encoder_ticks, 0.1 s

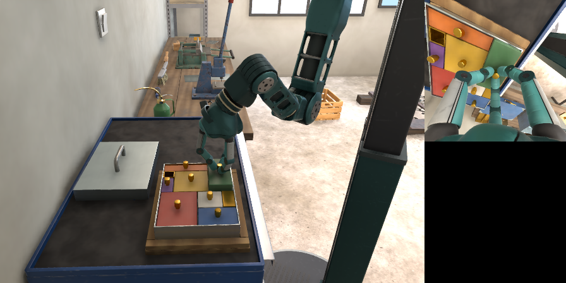R joints -74 10 120 -31 -99 -142, 235 337 1049, 2 2 -100, -92 -39 -3, 8, tips 0 -12 152, 11 7 152, -11 6 152. Torso joints 832. Base. Camera -39 927 1485, 39 -78 -49, -89 -45 0
1201,2162,3413,1690,917,432,8,0,-12,152,11,7,152,-11,6,152,832,0,0,2048

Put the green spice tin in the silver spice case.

1200,2148,3399,1691,942,449,0,0,-2,147,-3,3,144,1,1,145,832,0,0,2048
